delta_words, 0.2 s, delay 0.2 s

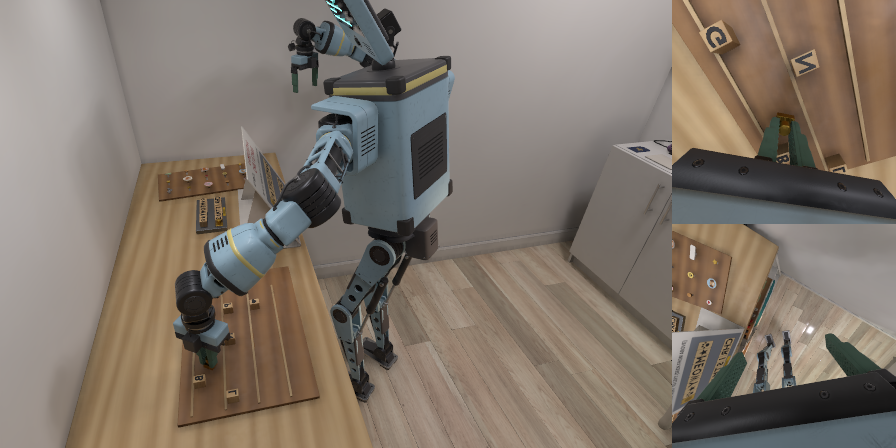R -111 493 1716, 0 100 0, 58 0 82, 110. L -277 816 644, 0 100 0, 93 0 -37, 15. Base. Camera 849, 1 56 83, 100 -2 0

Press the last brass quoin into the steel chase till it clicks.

L left 1 up 24 away 3 tipaway 0 close 15 B500500500
